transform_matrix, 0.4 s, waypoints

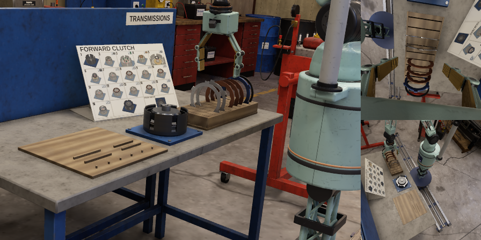R 535 -88 183, 0 -10 -99, 100 0 0, 155. Camera -522 1673 535, 55 -79 -27, -81 -59 8
matrix: 0.000 1.000 -0.004 0.535 0.995 0.000 -0.102 -0.088 -0.102 -0.004 -0.995 0.183; gripper: 0.155

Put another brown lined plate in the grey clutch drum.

matrix: -0.008 1.000 -0.004 0.535 1.000 0.008 -0.005 -0.127 -0.005 -0.004 -1.000 0.179
